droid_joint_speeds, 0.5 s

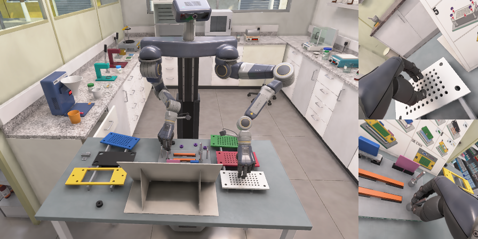R joints 12 -37 -41 124 -50 -63 47, 298 -109 60, 6 0 -100, 94 -34 6, 0, tips 15 37 124, 24 52 125, 6 52 124, -10 43 56, -22 42 51. L joints 52 92 -131 101 25 -35 94, 506 249 77, 5 0 -100, -100 3 -5, 24, tips 15 -27 124, 23 -66 126, 6 -67 125, -10 -40 66, -21 -39 59. Torso joints 690. Base. Camera 1283 -4 854, -85 -4 -52, -3 100 -2

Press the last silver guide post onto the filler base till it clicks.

[0.00, 0.01, 0.04, -0.07, 0.01, 0.06, 0.03, 1.00, 0.000, 0.000, 0.000, 0.000, 0.000, 0.000, 0.000, 0.000, 0.000, 0.000, 0.000, 0.000, 0.000, 0.000, 0.000, -0.01, 0.00, 0.00, -0.01, 0.01, 0.00, 0.00, 0.75, 0.000, 0.000, 0.000, 0.000, 0.000, 0.000, 0.000, 0.000, 0.000, 0.000, 0.000, 0.000, 0.000, 0.000, 0.000, 0.000, 0.000, 0.000, 0.000]
